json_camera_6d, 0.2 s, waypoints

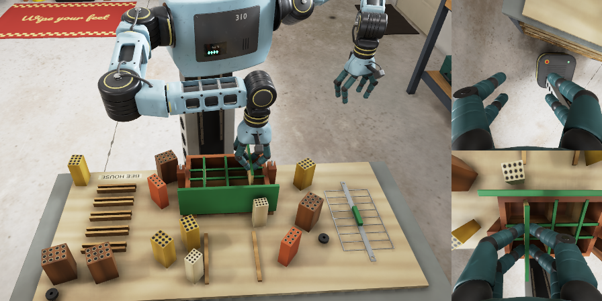R 65 27 978, -5 74 67, -100 1 -8, 0, tips 19 -7 130, 19 8 131, -19 7 130, -19 -8 130. L 394 -176 1152, 0 74 67, -93 24 -27, 59, tips 19 38 131, 19 -38 131, -19 -38 131, -19 38 131. Base. Camera 1681, 0 -74 -67
{"right": {"position": [0.065, 0.027, 0.978], "rotation": [0.068, 0.671, -0.738, -0.997, 0.011, -0.083], "gripper": 0.000, "thumb": [0.019, -0.007, 0.130], "index": [0.019, 0.008, 0.131], "middle": [-0.019, 0.007, 0.130], "ring": [-0.019, -0.008, 0.130]}, "left": {"position": [0.394, -0.176, 1.152], "rotation": [0.359, 0.629, -0.690, -0.933, 0.239, -0.267], "gripper": 0.059, "thumb": [0.019, 0.038, 0.131], "index": [0.019, -0.038, 0.131], "middle": [-0.019, -0.038, 0.131], "ring": [-0.019, 0.038, 0.131]}, "base": [0.000, 0.000, 0.000]}

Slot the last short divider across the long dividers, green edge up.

{"right": {"position": [0.064, 0.037, 0.987], "rotation": [0.069, 0.671, -0.738, -0.996, 0.010, -0.084], "gripper": 0.000, "thumb": [0.019, 0.018, 0.115], "index": [0.019, -0.033, 0.097], "middle": [-0.019, -0.032, 0.098], "ring": [-0.019, 0.029, 0.101]}, "left": {"position": [0.394, -0.176, 1.152], "rotation": [0.359, 0.628, -0.691, -0.934, 0.240, -0.266], "gripper": 0.060, "thumb": [0.019, 0.038, 0.131], "index": [0.019, -0.038, 0.131], "middle": [-0.019, -0.038, 0.131], "ring": [-0.019, 0.038, 0.131]}, "base": [0.000, 0.000, 0.000]}
